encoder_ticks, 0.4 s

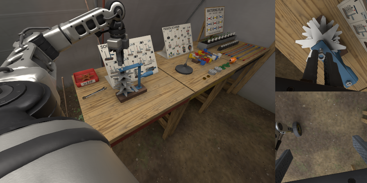R joints 105 15 72 110 71 98 52, 160 -553 1090, 0 0 -100, 0 -100 0, 110. L joints 83 77 -66 94 -90 107 131, 404 448 1047, 0 0 -100, 91 41 0, 12. Torso joints 420. Base. Head 43 43. Camera 101 56 1299, 54 50 -68, 68 -74 0
3247,2218,2869,3294,2859,3158,2638,110,2993,2926,1293,3122,1019,3265,3537,12,420,0,0,2048,2532,2535

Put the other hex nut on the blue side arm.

3247,2218,2868,3294,2859,3158,2639,110,2986,2926,1274,3125,1017,3241,3578,0,420,0,0,2048,2531,2535
